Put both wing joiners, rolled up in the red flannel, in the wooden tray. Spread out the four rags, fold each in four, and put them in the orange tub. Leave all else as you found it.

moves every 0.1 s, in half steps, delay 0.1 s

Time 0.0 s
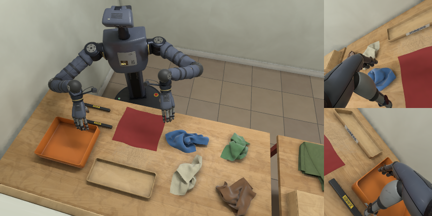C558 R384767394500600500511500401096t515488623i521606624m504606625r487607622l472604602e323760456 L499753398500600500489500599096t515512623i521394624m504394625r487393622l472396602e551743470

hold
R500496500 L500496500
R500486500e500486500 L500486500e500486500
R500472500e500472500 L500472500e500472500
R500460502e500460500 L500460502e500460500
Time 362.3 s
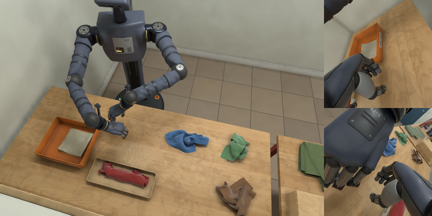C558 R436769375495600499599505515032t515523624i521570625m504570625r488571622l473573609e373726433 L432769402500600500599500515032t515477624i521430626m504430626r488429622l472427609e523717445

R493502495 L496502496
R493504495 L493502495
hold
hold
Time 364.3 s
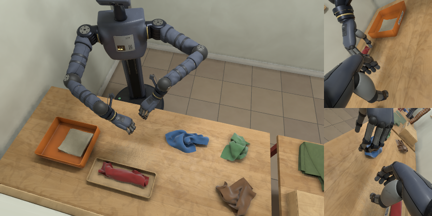C558 R446761379498600501597502478032t515523624i521570625m504570625r488571622l473573609e367727435 L478757402500600500583500556060t515490624i521416626m504416626r488415622l473413609e553709472

R510484503500526498500 L587494482500468500500
R512486505500526498500 L585496484500466500500
R519488508500526498500 L583496485500466500500
R523490514500528498500 L583496485500468500500
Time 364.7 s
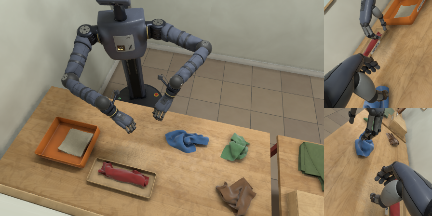C558 R449758379500600500591500459032t515523624i521570625m504570625r488571622l473573609e365726435 L497756399500600500567500574060t515490624i521416626m504416626r488415622l473413609e560709481

R530490519500526500500 L583496485500468498500e517490529
R534492521500526500500 L583496485500468498500
R536492523500526500500 L583496485500468500500
R534492523500526500500 L585498484500468500500
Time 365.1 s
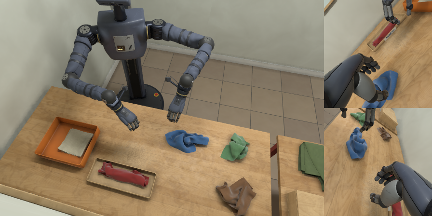C558 R455757383500600500581500442032t515523624i521570625m504570625r488571622l473573609e366725434 L515755395500600500547500588060t515490624i521416626m504416626r488415622l473413609e564708487

R534492523500526500500e526486494 L585496484500468500500
R534494521500526500500e524486496 L581496485500468498500
R532494521500524500500 L573496486500470498500
R526494518500522500500 L563498488500476500500
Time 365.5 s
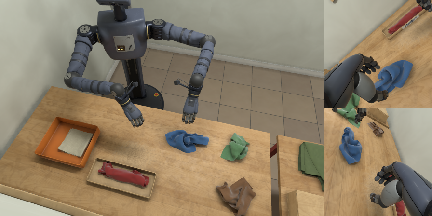C558 R462755387500600500568500427032t515523624i521570625m504570625r488571622l473573609e371722433 L533754392500600500525500597060t515490624i521416626m504416626r488415622l473413609e566707491

R519494514500516500500 L551498489500480500500
R515496511500510500500 L538498493500486498500
R508500505500506500500 L518498496500492498500
R502500502
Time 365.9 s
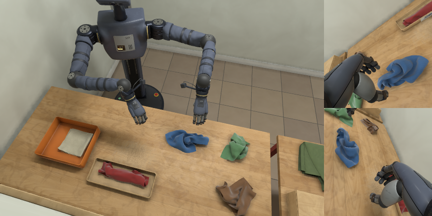C558 R467754391500600500558500419032t515523624i521570625m504570625r488571622l473573609e376721433 L545754390500600500510500600060t515490624i521416626m504416626r488415622l473413609e566707492

R498500500
hold
L500500500
hold
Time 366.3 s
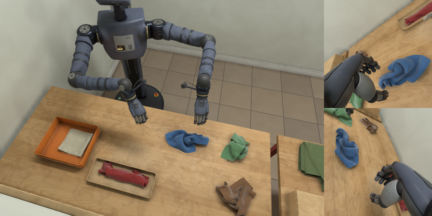C558 R467754391500600500558500418032t515523624i521570625m504570625r488571622l473573609e376721433 L545754390500600500508500600060t515490624i521416626m504416626r488415622l473413609e566707492

B501500500
B509500500
B523500500
B538500504
B549501509
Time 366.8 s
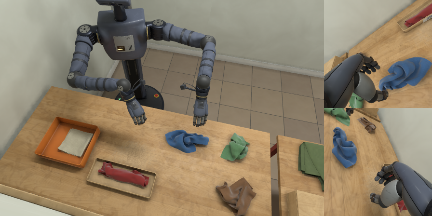C558 R465753387500600499556499417032t515523624i521570625m504570625r488571622l473573609e375721429 L543753385500600499510501600060t515490624i521416626m504416626r488415622l473413609e566707485

B553501509
B550501507
B541501506
B527502506
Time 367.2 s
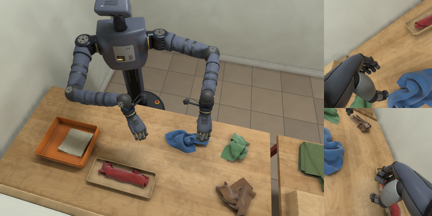C558 R469755364500600500557500418032t515523624i521570625m504570625r488571622l473573609e378721408 L547755362500600501509499600060t515490624i521416626m504416626r488415622l473413609e568707465

hold
hold
hold
hold
